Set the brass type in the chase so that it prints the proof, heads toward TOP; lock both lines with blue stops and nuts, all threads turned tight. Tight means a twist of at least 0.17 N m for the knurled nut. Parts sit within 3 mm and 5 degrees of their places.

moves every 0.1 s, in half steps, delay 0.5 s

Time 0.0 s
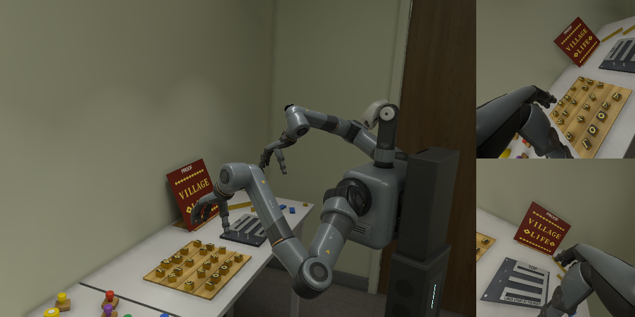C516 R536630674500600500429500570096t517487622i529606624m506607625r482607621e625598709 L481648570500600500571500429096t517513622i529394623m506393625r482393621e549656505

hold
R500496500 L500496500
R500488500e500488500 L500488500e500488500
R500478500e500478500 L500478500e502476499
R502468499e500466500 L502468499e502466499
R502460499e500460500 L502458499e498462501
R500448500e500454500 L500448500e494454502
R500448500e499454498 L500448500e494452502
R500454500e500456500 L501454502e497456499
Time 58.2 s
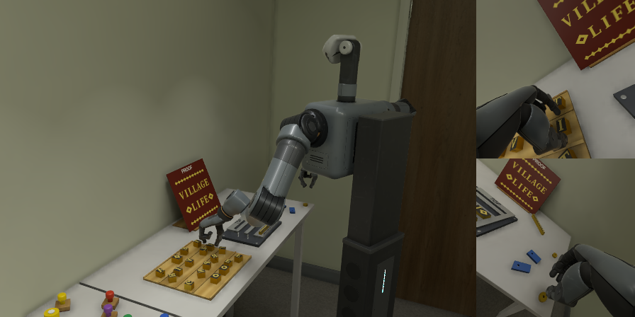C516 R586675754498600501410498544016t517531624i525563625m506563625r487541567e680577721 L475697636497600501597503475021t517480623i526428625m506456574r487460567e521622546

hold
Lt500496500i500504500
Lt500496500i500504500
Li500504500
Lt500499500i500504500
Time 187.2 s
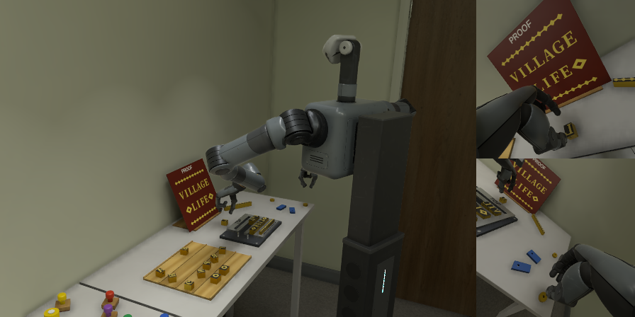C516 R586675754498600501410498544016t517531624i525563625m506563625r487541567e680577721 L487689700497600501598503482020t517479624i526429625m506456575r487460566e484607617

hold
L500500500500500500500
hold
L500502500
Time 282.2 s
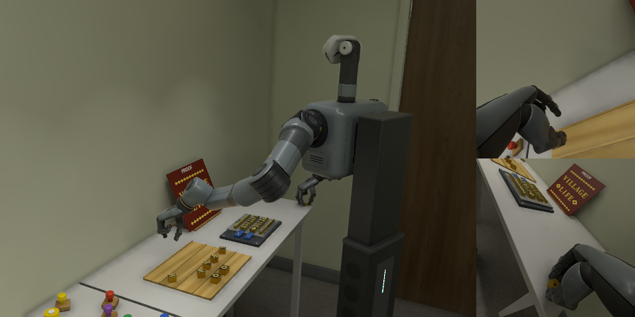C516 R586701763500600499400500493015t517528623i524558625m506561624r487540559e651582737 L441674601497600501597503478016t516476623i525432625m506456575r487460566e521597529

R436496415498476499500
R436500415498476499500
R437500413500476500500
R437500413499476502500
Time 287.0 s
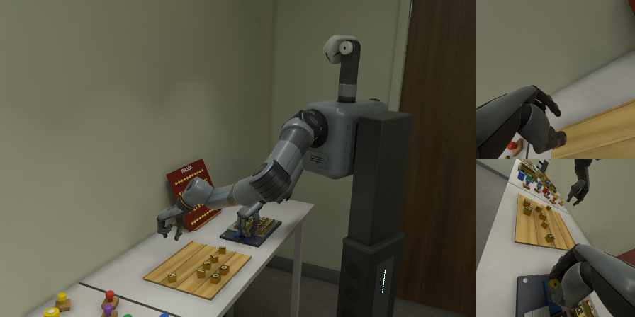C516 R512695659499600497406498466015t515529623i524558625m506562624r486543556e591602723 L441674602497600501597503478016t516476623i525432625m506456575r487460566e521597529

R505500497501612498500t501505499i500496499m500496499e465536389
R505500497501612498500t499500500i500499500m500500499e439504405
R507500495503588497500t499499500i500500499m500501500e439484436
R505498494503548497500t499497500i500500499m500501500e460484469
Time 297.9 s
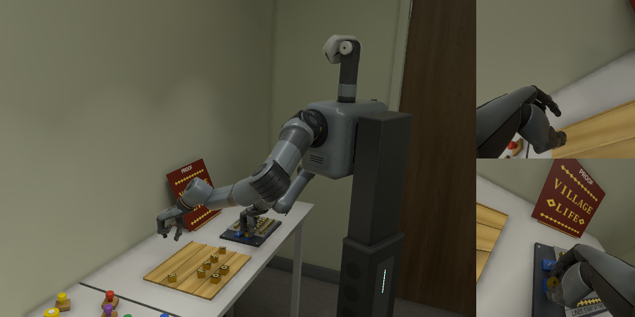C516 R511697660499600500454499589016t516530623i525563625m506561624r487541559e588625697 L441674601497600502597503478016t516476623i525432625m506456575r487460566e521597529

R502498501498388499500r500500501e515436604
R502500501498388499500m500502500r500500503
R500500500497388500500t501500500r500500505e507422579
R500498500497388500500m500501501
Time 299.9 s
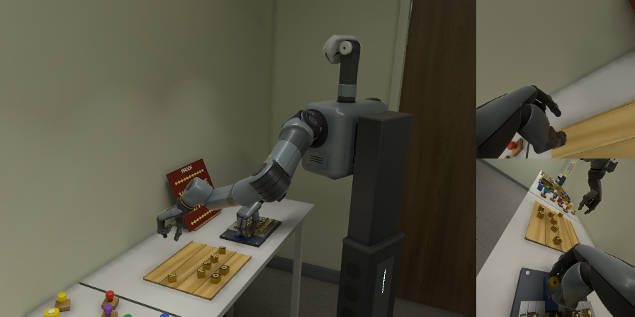C516 R512696660499600497415498447016t516530623i525563625m506563623r487540564e584594722 L441674602497600501597503478016t516476623i525432625m506456575r487460566e521597529

R498500499503612500500t502508498i500495499m500498499r500500498
R498500499503612500500t500503500i500498500m500499500r500501500e479554388
R500498497503606500500t499500500i500501500m500501500r500500501e469530393
R500500497503570500500t500499500i500501500m500502500
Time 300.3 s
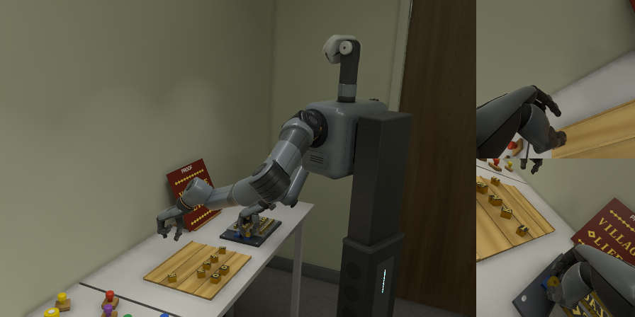C516 R512696660499600499404499527016t516530623i525563624m506562623r487541561e591612716 L441674601497600502597503478016t516476623i525432625m506456575r487460566e521597529

R501500498503520500500t500498500i500502500m500502500
R502498501500460500500t500497500i500502500m500502500e505486544
R502496501499412502500t500497500i500503500m500503500
R502496501499390502500e515450609
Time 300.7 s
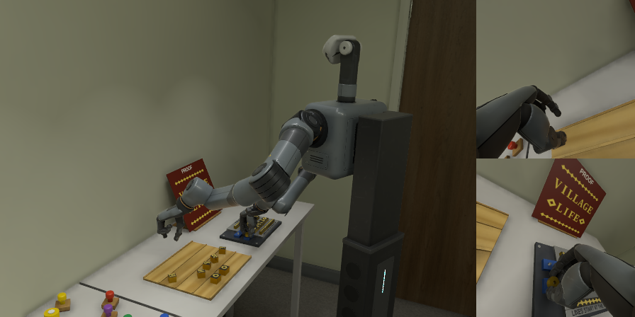C516 R511697660500600500454500589016t516530623i525563625m506562623r487541559e589626696 L441674601497600501597503478016t516476623i525432625m506456575r487460566e521597529

R502498501500388500500i500502500r500500501
R500500500498388499500t501499500r500500504e512428591
R500500500497388500500t501499500m500501501r500500505
R500500500497388500500i500501500m500502501r500500505e500420562
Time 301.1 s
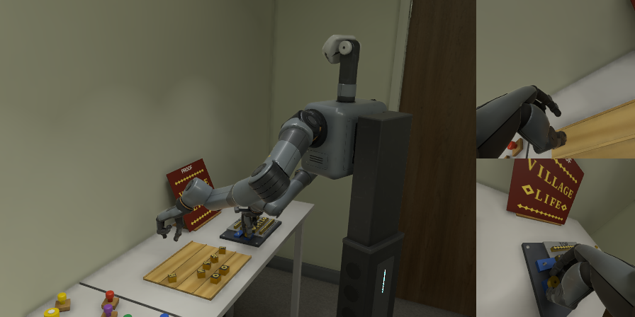C516 R511697660500600501470499595021t516528623i525566625m506565624r487541560e586626692 L441675601498600502597503478016t516476623i525432625m506456575r487460566e521597529

R502500501497388500500
R500498503497388500500t500499500e469418521
R499498502497390500500t500503500i500496500m500497500r500500501
R497498500497390500500t500505500i499494500m500495500
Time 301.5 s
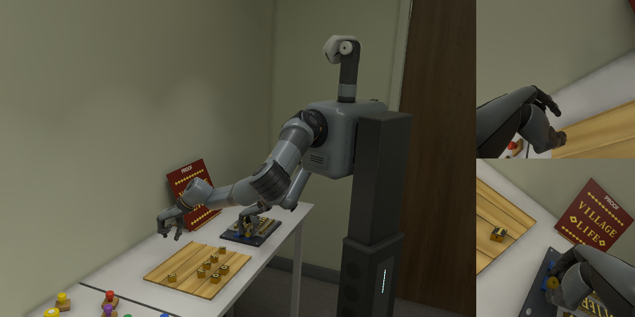C516 R512696660499600501410499544025t516526623i525568625m506567624r487540561e589614713 L441674602497600501597503478016t516476623i525432625m506456575r487460566e521597529

R496498502498396499500i499493500m500495500
R496498502498432499500t500504500m500495500
R497500500498480499500t500502499i500498499m500499499
R498502499498540499500t501506498i500496498m500498498r500500498
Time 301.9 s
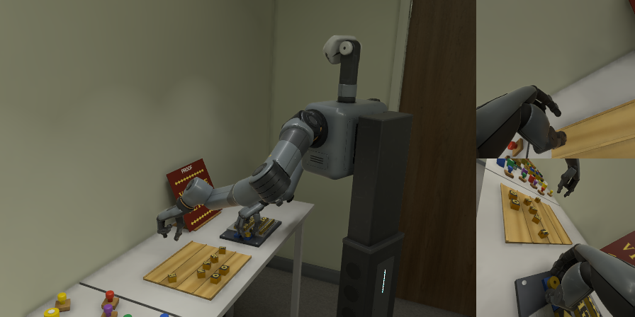C516 R512696660498600499407498463027t517525623i526569625m506569625r487540566e587597722 L441674602497600501597503478016t516476623i525432625m506456575r487460566e521597529

R498502499500590500500t501511497i500495498m500497498r500500497
R501500498500610500500e566560537
R501500498500614500500r500500497
R498500496502612501500i499494498m500497499r500500497e545584490
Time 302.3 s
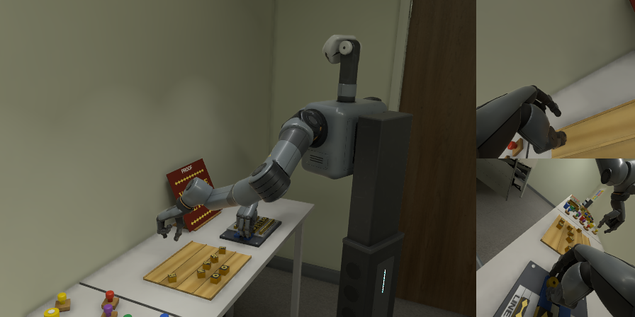C516 R512696660499600497452497412019t517528624i525563625m506564625r487540567e576587716 L441675601497600501597503478016t516476623i525432625m506456575r487460566e521597529

R498500496503612500500t503510498
R498500496503612500500r500500497e509584445
R500500497502612501500e497580429
R498500499503612500500
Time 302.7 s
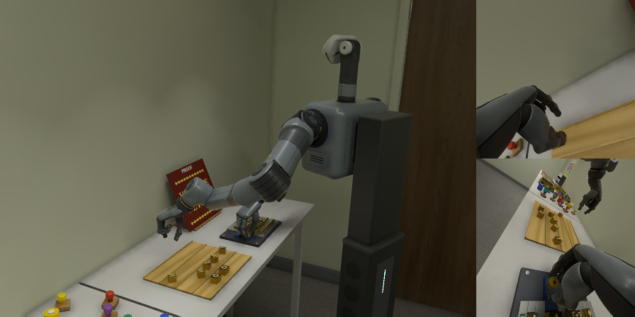C516 R512696660499600497415498447016t516530623i525563625m506562623r487540564e584594722 L441674602497600501597503478016t516476623i525432625m506456575r487460566e521597529

R497500497503612500500t502507498i500495499r500500498e484568398
R497500497503614500500t500502500i500498500m500499500r500501500
R498500499503606500500t500499500i500501500m500501500r500500501e471532392
R500500497503568500500t500499500m500502500
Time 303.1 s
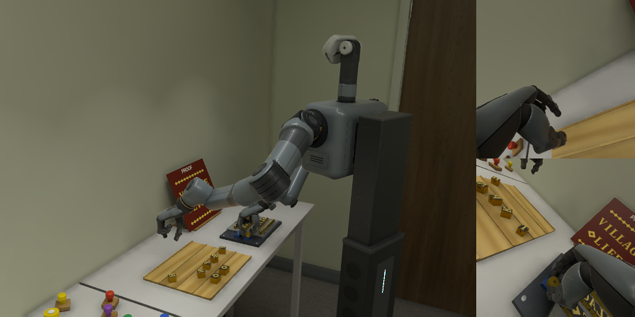C516 R512696660499600499404499527016t516530623i525563624m506562623r487540561e591612716 L441674601497600501597503478016t516476623i525432625m506456575r487460566e521597529

R500500497503522500500t500498500i500502500m500502500
R500498500500460500500t500498500i500502500m500502500e504486542
R502496501499410502500t500497500i500503500m500503500
R503496503499390502500e517450611
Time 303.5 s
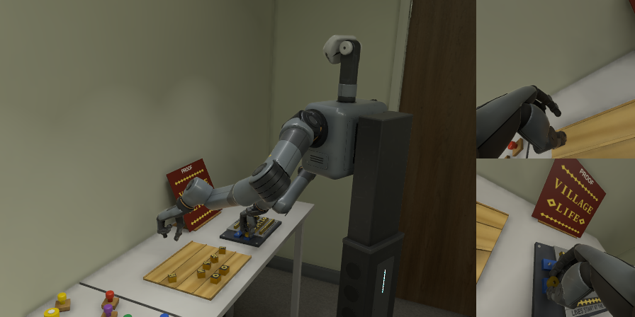C516 R511697660500600500454500589016t516530623i525563625m506562623r487541559e588626696 L441674601497600501597503478016t516476623i525432625m506456575r487460566e521597529

R502498501500388500500i500502500r500500501
R500500500498388499500t501499500m500501500r500500504e511428590
R501500498497396500500t501499500i500501500m500501501r500500505
R502498501497436500500m500501501e504452542
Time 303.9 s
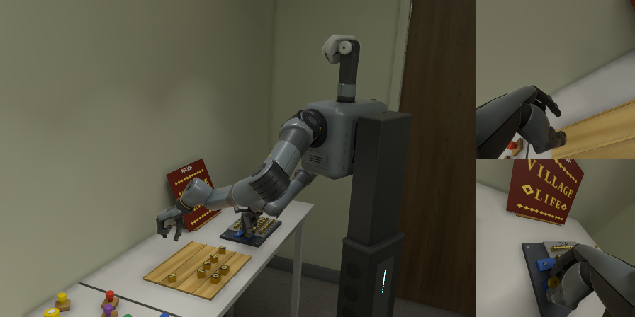C516 R511697660500600501470499595021t516528623i525566625m506565624r487541560e586626691 L441675601498600502597503478016t516476623i525432625m506456575r487460566e521597529

R502498501497476500500i500501500m500501501r500500503
hold
hold
R498500499500456500500
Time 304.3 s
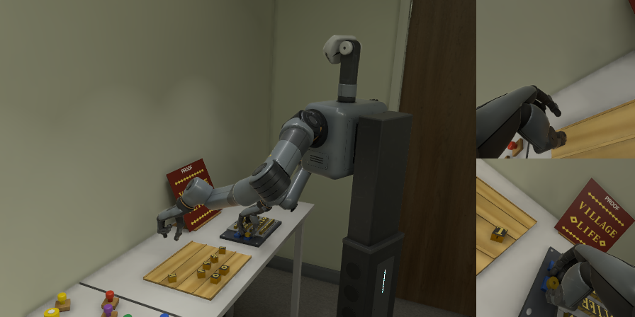C516 R512696660499600501410499543026t516526623i525568625m506567624r487540561e589614713 L441674602497600501597503478016t516476623i525432625m506456575r487460566e521597529

R499500502500410500500e484436528
R498500506499390502500
R499500504497388500500t500503500i500497500m500497500
R499498502497388500500t500505500i500495500m500495500
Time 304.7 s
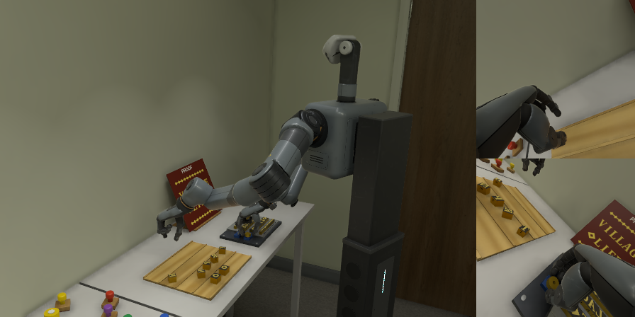C516 R512696660499600499401499515027t516525623i526569625m506569625r487540566e590608718 L441674601497600501597503478016t516476623i525432625m506456575r487460566e521597529

R497496500498396499500m500494500
R498498499498432499500t500504500i500495500m500495500
R498500499500478500500t500502499i500499499m500499499
R501502498500540500500t501507498i500498499m500499498r500500498
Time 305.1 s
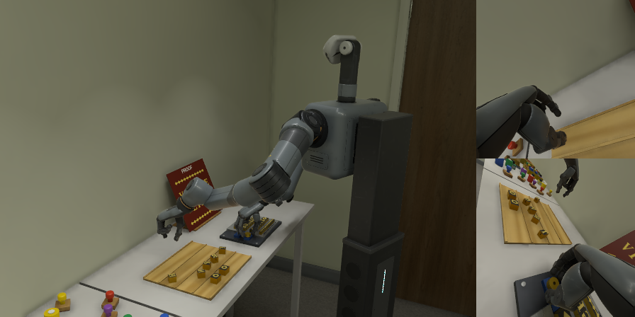C516 R512696660498600499407498464027t516525623i526569625m506569625r487540566e587597722 L441674601497600502597503478016t516476623i525432625m506456575r487460566e521597529

R501502498500590500500t501511497i500497499m500498498r500500497
R501500498500610500500i500497499m500497499e564558536
R503500497500614500500t502511497i500496499m500497499r500500497
R500500494500614500500t503510498i500495499m500496499r500500497e545584490
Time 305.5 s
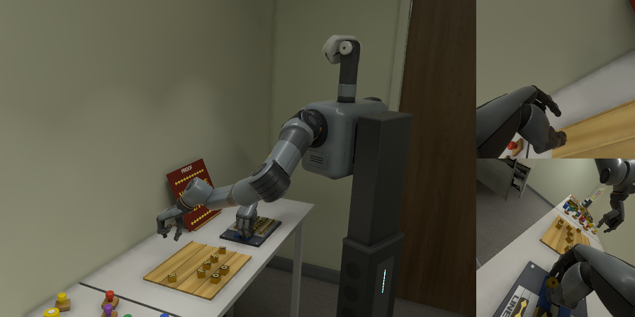C516 R512696660500600497452497413020t517527624i525564625m506563625r487540566e575587716 L441675601497600501597503478016t516476623i525432625m506456575r487460566e521597529

R500500494503612500500
R498500496503612500500r500500497e508582447
R498500496502612501500
R498500496502612501500r500501497e488576412
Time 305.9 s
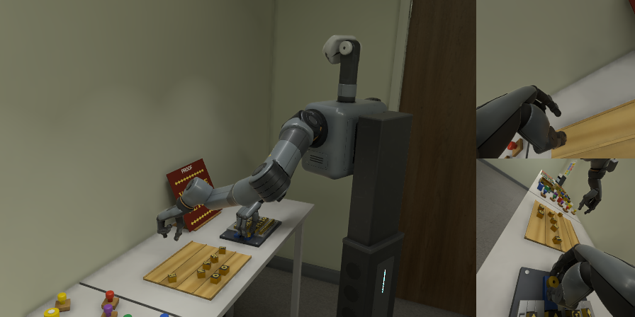C516 R512696661499600498415498447017t515530623i525563624m506562623r487540564e584594722 L441674602497600501597503478016t516476623i525432625m506456575r487460566e521597529

R497500495503614500500t502508498i500497499m500498499r500500498
R495500496503614500500t501503500i500499500m500499500r500500501e476554386
R497500497503604500500t500499500i500501500m500501500e469530393
R498500496503568500500t501499500i500502500m500501500
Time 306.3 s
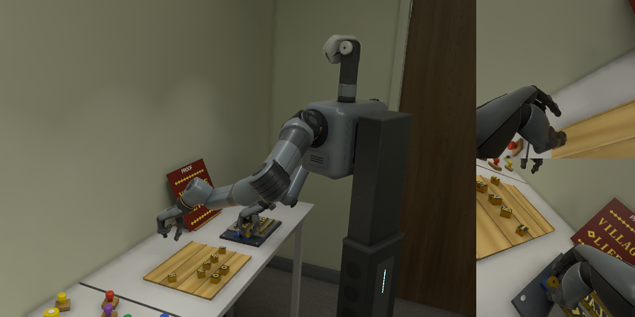C516 R512696660499600499404499527016t515529623i525563624m506561623r487540561e591611716 L441674601497600501597503478016t516476623i525432625m506456575r487460566e521597529

R500500497501522498500t500498500i500502500m500501500
R500498500500460500500t500497500i500503500m500501499e502486544
R502496501499410502500t500497500i500503500m500502499
R503496503499390502500e518450609
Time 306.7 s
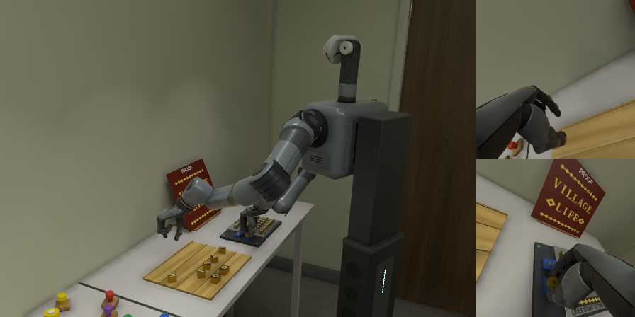C516 R511697660500600500455499589017t515529623i525563624m506562624r487541558e588626696 L441674601497600501597503478016t516476623i525432625m506456575r487460566e521597529

R503498500500390500500i500502500m500502500r500500501
R502500501498390499500t501499500m500502501r500499504e511428590
R502500501497388500500i500501500m500502501r500499505
R502498501497388500500t501499500i500501500m500502501r500500505e500420562
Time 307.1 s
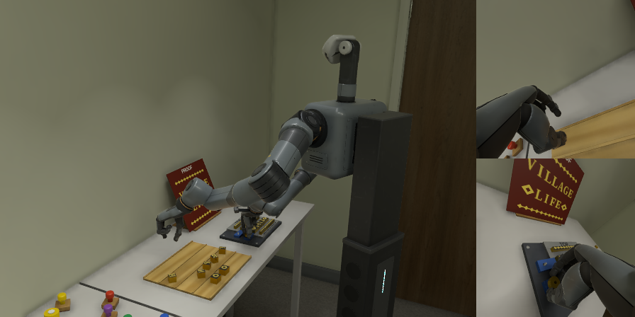C516 R511697660500600501470499595021t515527623i525565624m506565624r487541560e586626692 L441675601497600502597503478016t516476623i525432625m506456575r487460566e521597529

R502498501497388500500
R497498503497390500500
R497500503497390500500t501503500i500498500m500497500r500500501
R497498500497388500500t501505500i500496500m500495500
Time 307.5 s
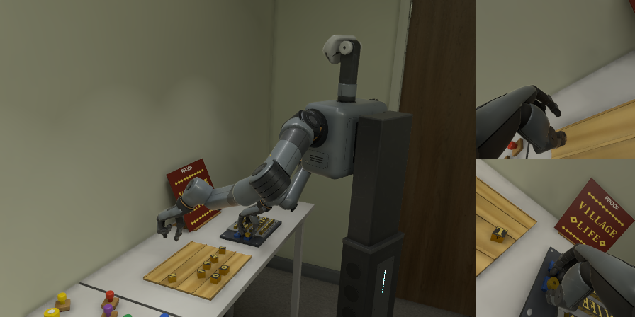C516 R512696660499600501410499544026t515525623i525568624m506567624r487540561e589614713 L441674601497600501597503478016t516476623i525432625m506456575r487460566e521597529

R496498502498396499500e437454457
R496498502498432499500t500504500i500496500m500495500
R499502502498480499500t500499500i500501500m500499500
R498504499500542500500t500503499i500499500m500499499r500500499
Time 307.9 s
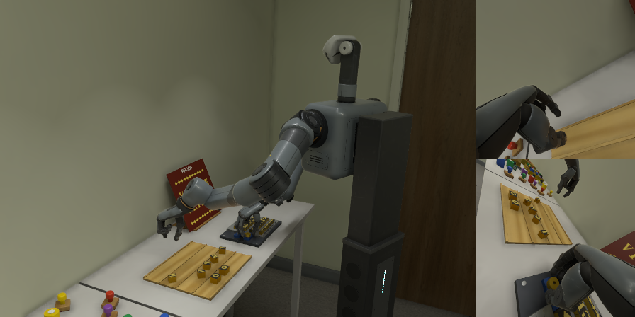C516 R512696660498600499407498463028t516524623i525569624m506569624r487540566e587597722 L441674602497600501597503478016t516476623i525432625m506456575r487460566e521597529

R500502500500590500500t500508498i500498499m500498498r500500497
R501500498500610500500t501511497i500495499m500496498
R501500496500614500500r500500497
R501498496503614500500t502510498i500496499m500497499r500500497e542582491
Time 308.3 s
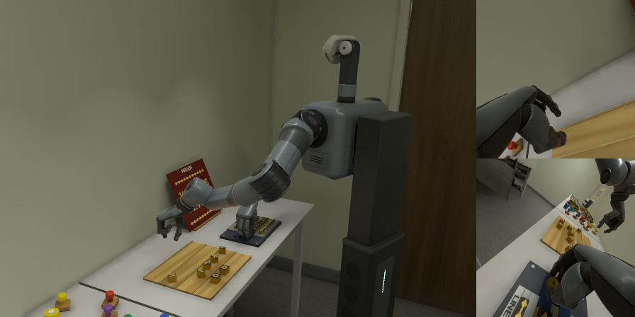C516 R512696660500600497452497412020t517528623i525565624m506564625r487540566e576588716 L441675601497600501597503478016t516476623i525432625m506456575r487460566e521597529

R500498494503612500500r500500497e523580467
R497500495502612501500i500495499m500496499r500500497e508582447
R498498496502614501500r500500497
R498498496503614500500e488576412
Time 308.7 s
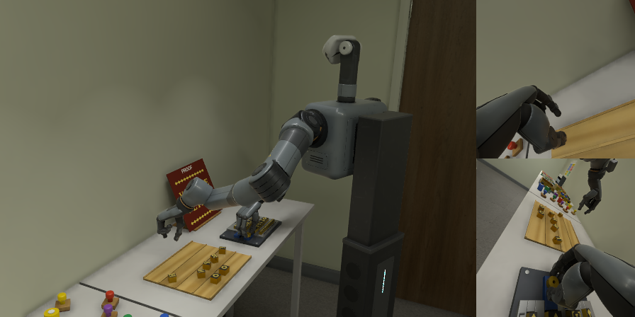C516 R512696660499600497415498447017t516530623i525564624m506562623r487540564e584594722 L441674602497600501597503478016t516476623i525432625m506456575r487460566e521597529

R495500496503612500500t502508498i500497499m500497499
R495500496503612500500t501502500i500499500m500499500r500500501e479554388
R497498497503606500500t500499500i500501500m500501500e471532392
R498498496503570500500t500499500i500502500m500501500
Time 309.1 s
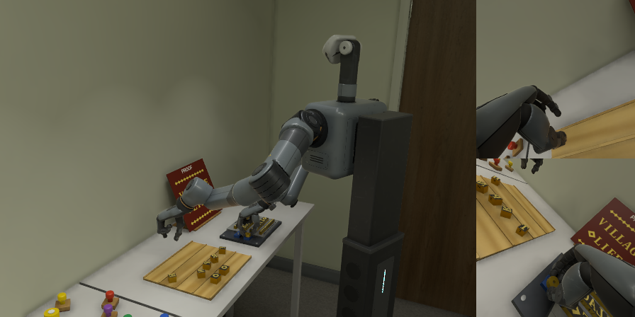C516 R512697660499600499404499527016t515530623i525563624m506561623r487540561e590611716 L441674601497600501597503478016t516476623i525432625m506456575r487460566e521597529

R500500497503522500500t501498500i500502500m500502500
R500498500500460500500t501497500i500502500m500501499e502486544
R500494500499410502500i500503500m500502499
R503496503499390502500t500498500i500502500e517448611
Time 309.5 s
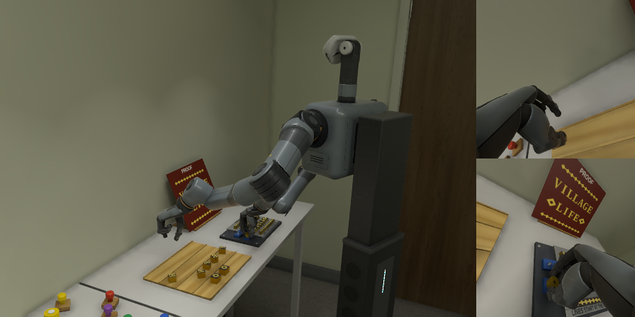C516 R511697660500600500455500589016t515530623i525563624m506561624r487540559e588625696 L441674601497600501597503478016t516476623i525432625m506456575r487460566e521597529

R502498501497388500500
R502500501498390499500m500502500r500500501e512428588
R500500500497390500500t501499500i500501500m500502501r500500504
R500500500497390500500m500502501r500500505e500420560
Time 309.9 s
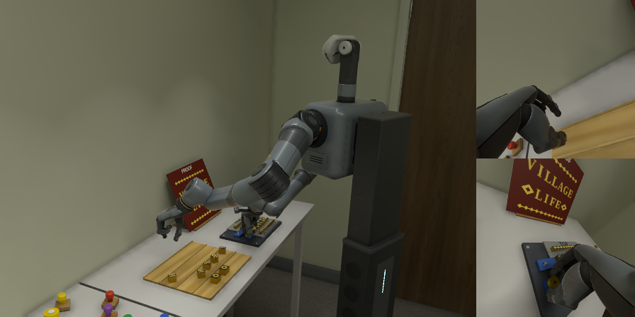C516 R511697660500600501470499595021t515527623i525566624m506565624r487540560e586626692 L441675601497600502597503478016t516476623i525432625m506456575r487460566e521597529

R502500501497388500500i500501500m500502501r500500505
R499498504497388500500
R497498503497390500500t501503500i500498500m500498500r500500502
R496498502497390500500t501505500i500496500m500496500
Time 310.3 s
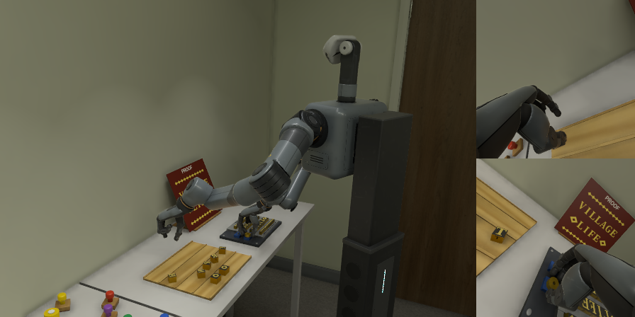C516 R512696660499600501410499543025t515526623i525567624m506566623r487540560e589613713 L441674601497600501597503478016t516476623i525432625m506456575r487460566e521597529

R496498502497396500500m500495500e440458460
R496500502498432499500t500504500i500496500m500496500
R497502500500480500500t500501500i500501500m500501500
R498502499500542500500t500505499i500499500m500500499r500500499
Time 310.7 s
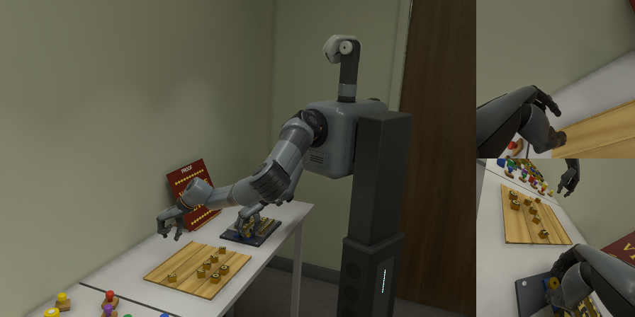C516 R512696660499600499407498463027t516525623i525568624m506568624r487540566e586597722 L441674601497600501597503478016t516476623i525432625m506456575r487460566e521597529

R498502499500590500500t500509498i500497499m500498499r500500497
R500502497500610500500t501511497i500495499m500496499
R501500496500614500500t501512497i500495499m500495499r500500497e557572513
R498500496500614500500t502511497r500500497
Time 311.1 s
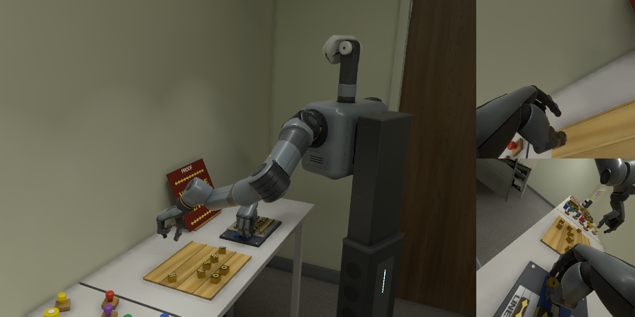C516 R512696660500600497452497412020t517528624i525565624m506564624r487540567e576588716 L441675601497600502597503478016t516476623i525432625m506456575r487460566e521597529

R498500496502612501500i500494499m500496499r500500497e524584468
R497500497503612500500r500500497
R497500497503614500500r500500497e495580428
R497500497503614500500t503511498
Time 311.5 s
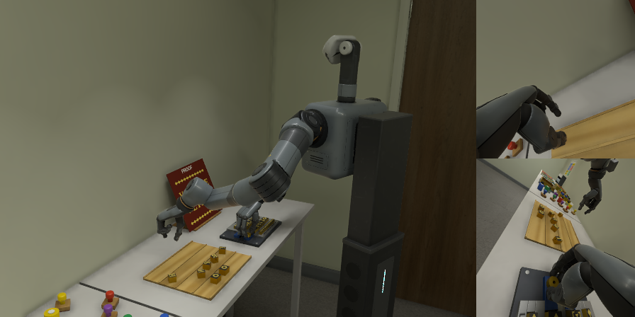C516 R512696660499600497415498447017t516530623i525563624m506563623r487540564e584594722 L441674602497600501597503478016t516476623i525432625m506456575r487460566e521597529

R497500497503612500500t502508498i500496499m500497499e483566399
R497498497503612500500t501503500i500499500m500499500r500500501
R497500497503606500500t500499500i500501500m500501500e476538389
R500500497503570500500t500499500i500502500m500501500
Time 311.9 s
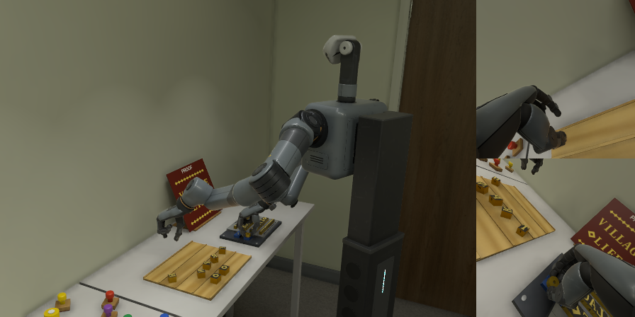C516 R512697660499600499404499527015t515531623i525563625m506562624r487540561e590611716 L441674601497600502597503478016t516476623i525432625m506456575r487460566e521597529

R501500498503530500500t500498500i500502500m500502500e485498472
Rt500497500i500502500m500501500
R500500500500502500500t500496500i500503500m500503500
Rt500498500
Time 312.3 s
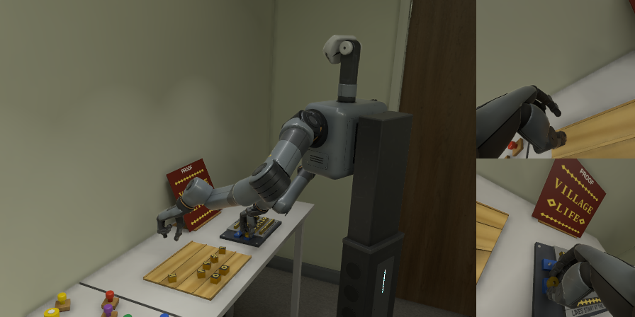C516 R511697660500600500454500589016t515530623i525563625m506562624r487540559e588625697 L441674601497600501597503478016t516476623i525432625m506456575r487460566e521597529

Rt501498500i500503500m500503500r500500503
R500498500500492500500r500500504
R502496501500452500500r500500505
R502496501499410502500t501499500m500501500r500500504e517468595
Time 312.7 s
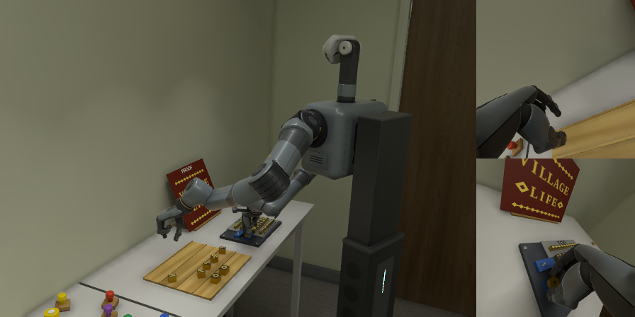C516 R511697660501600502484498599020t515528623i525565625m506565624r487540560e585627687 L441675601497600502597503478016t516476623i525432625m506456575r487460566e521597529

R503498503499390502500
R505498504498388499500e515436604
R503498503498388499500r500500501
R500498500497388500500e508422577
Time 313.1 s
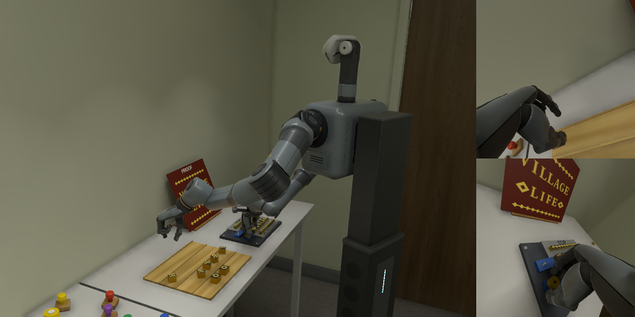C516 R511697660501600501483499598026t516525623i525569625m506568624r487540562e585626688 L441675601497600502597503478016t516476623i525432625m506456575r487460566e521597529

R500500500497388500500
R502500501497388500500e488418542
R500500503497388500500
R500498503497388500500t500503500i500496500m500497500
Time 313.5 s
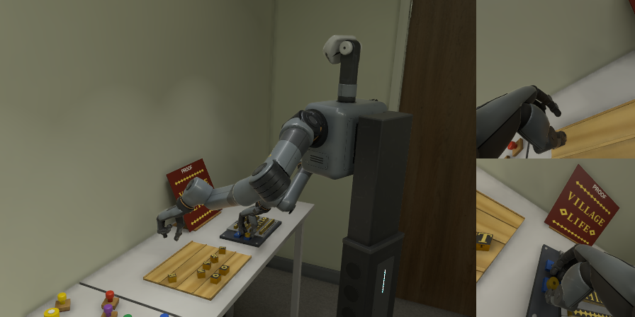C516 R512696660499600501421499561028t516525623i526569625m506569624r487540566e588617708 L441674602497600501597503478016t516476623i525432625m506456575r487460566e521597529

R499498502497388500500t500505500i499494500m500495500
R497498503498396499500
R499498502498432499500t500501500i500496500m500495500
R497502500498480499500t500502499i500499499m500500499
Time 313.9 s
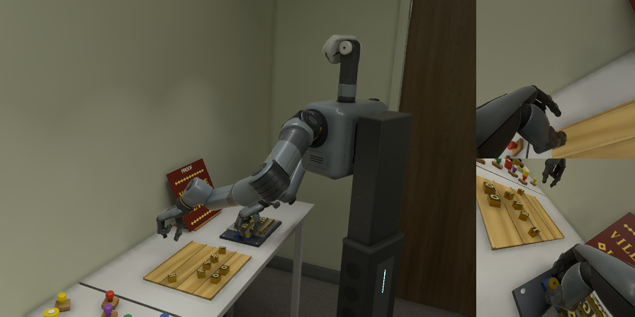C516 R512696660498600499401498483028t517525623i526569625m506569624r487540567e588601721 L441674601497600501597503478016t516476623i525432625m506456575r487460566e521597529

R500504500500542500500t501506498i500497499m500499499r500500498
R500502500500590500500t501511497i500496498m500498498r500500497
R503500500500610500500e564556536
R503500497501612498500t502510498i500495499m500497499r500500497
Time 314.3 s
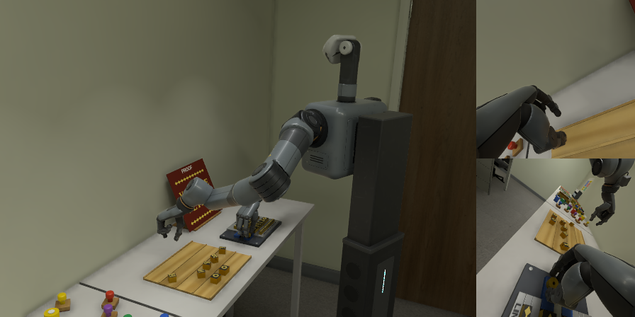C516 R512696660499600497444497417020t517528624i525564625m506565625r487540567e577588718 L441674601497600501597503478016t516476623i525432625m506456575r487460566e521597529

R500498494503612500500i499494499r500500497e539578491
R498498496502614501500i499493498e524582468
R498500496502614501500t503509498i499493498m500497500r500500497
R498500496502612501500t504510498e497580429
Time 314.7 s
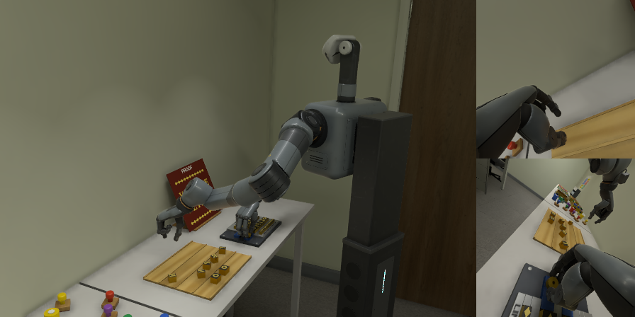C516 R512696660499600497428497431018t516529623i525563624m506563623r487540565e581591720 L441675601497600502597503478016t516476623i525432625m506456575r487460566e521597529

R498498496503612500500
R498500496503612500500t503508499i500495499r500500498e483568399
R498500496503612500500t501503500i500498500m500500499r500501500
R498498496503606500500t499500500i500501500m500501500r500500501e476538389
